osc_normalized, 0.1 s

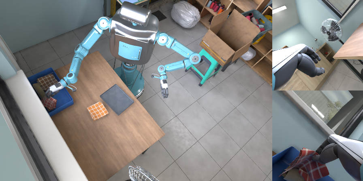R 712 -479 133, 54 -43 -72, 56 -45 70, 0, tips 13 35 125, 17 50 125, 3 51 127. L 426 379 114, 59 26 -77, -70 -31 -64, 28, tips 15 -25 125, 21 -68 125, 4 -68 125. Base. Camera 1244 135 1505, -50 0 -87, -23 97 13

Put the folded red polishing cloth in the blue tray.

[-0.042, 0.023, -0.020, 0.027, 0.030, 0.000, 1.00, 0.000, 0.000, 0.000, 0.000, 0.000, 0.000, 0.000, 0.000, 0.000, 0.000, 0.000, 0.000, 0.000, 0.000, 0.000, 0.41, 0.000, 0.000, 0.000, 0.000, 0.000, 0.000, 0.000, 0.000, 0.000, 0.000, 0.000, 0.000]
